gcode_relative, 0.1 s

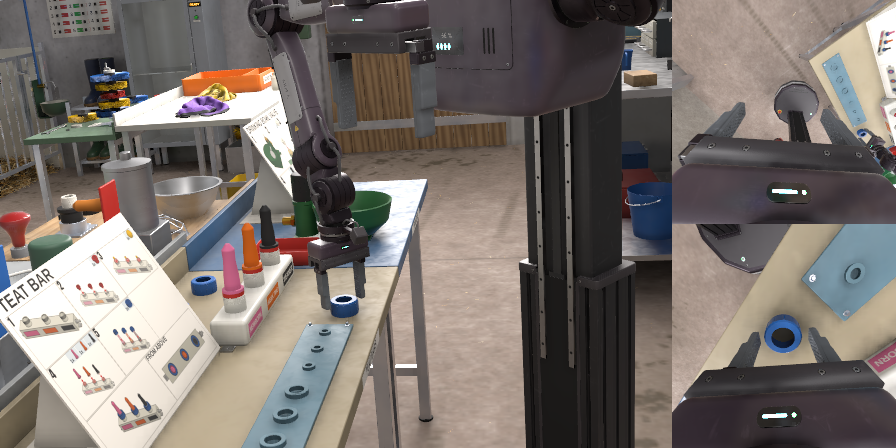R 106 -379 33, 0 0 -100, 100 -10 0, 70. L 467 181 482, 0 0 -100, 0 -100 0, 110. Base. Camera 1075 862 639, -59 -76 -28, -77 63 -9

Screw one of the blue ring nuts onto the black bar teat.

T1 G91 G1 X0.0 Y0.0 Z0.0 A0.0 B0.0 C0.0 S43.6
T2 G91 G1 X-0.4 Y0.1 Z0.1
